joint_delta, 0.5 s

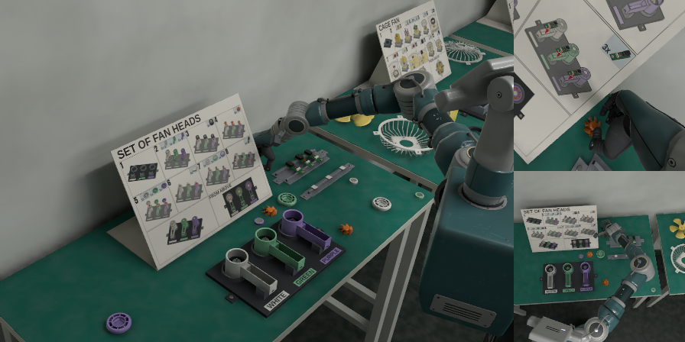R joints 94 65 -123 72 91 -26 17, 616 -461 23, 1 1 -100, 100 -8 1, 13, tips 17 28 106, 17 67 108, 6 43 74, -10 40 66, -22 39 59. Torso joints 661. Base. Camera 150 927 1035, 26 -78 -57, -93 -36 7

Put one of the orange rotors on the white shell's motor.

R483492496493482513520501t500500500i500500500m500500500r500500500l500499500 B500500500
